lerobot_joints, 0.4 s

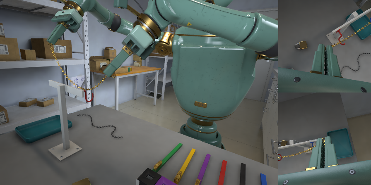R joints -31 116 54 91 -111 73 10, 623 -444 1101, 63 -6 -78, -9 -100 0, 4. L joints 102 -6 -74 57 -129 74 -8, 653 -153 1028, 43 -49 -76, -76 -65 -1, 4. Torso joints 240. Camera 946 112 1085, -82 -50 -27, -53 85 4
{"right_j1.pos": -31.3, "right_j2.pos": 115.9, "right_j3.pos": 54.1, "right_j4.pos": 91.0, "right_j5.pos": -110.6, "right_j6.pos": 73.4, "right_j7.pos": 10.0, "right_grip.pos": 3, "left_j1.pos": 102.1, "left_j2.pos": -5.6, "left_j3.pos": -74.2, "left_j4.pos": 57.1, "left_j5.pos": -128.8, "left_j6.pos": 74.4, "left_j7.pos": -7.9, "left_grip.pos": 3, "t1.pos": 240.1}

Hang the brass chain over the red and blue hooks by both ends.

{"right_j1.pos": -33.1, "right_j2.pos": 114.7, "right_j3.pos": 53.0, "right_j4.pos": 93.2, "right_j5.pos": -111.9, "right_j6.pos": 70.1, "right_j7.pos": 13.0, "right_grip.pos": 0, "left_j1.pos": 97.9, "left_j2.pos": -5.0, "left_j3.pos": -77.2, "left_j4.pos": 60.0, "left_j5.pos": -134.3, "left_j6.pos": 71.3, "left_j7.pos": 0.9, "left_grip.pos": 0, "t1.pos": 240.0}
